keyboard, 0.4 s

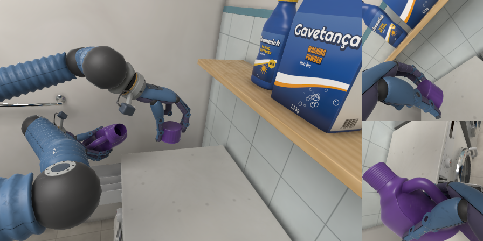R -282 513 751, 63 15 76, 45 73 -52, 84, tips 14 3 146, 23 101 143, 6 104 142, -11 105 138. L -8 310 502, 22 97 13, -86 25 -45, 54, tips 14 -10 146, 24 -79 143, 5 -79 144, -10 -36 57. Camera 675, 4 48 88, 100 -8 0

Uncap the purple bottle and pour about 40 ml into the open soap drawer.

R> a71 f34 w48 i7 q5 j8 x15 L> x15
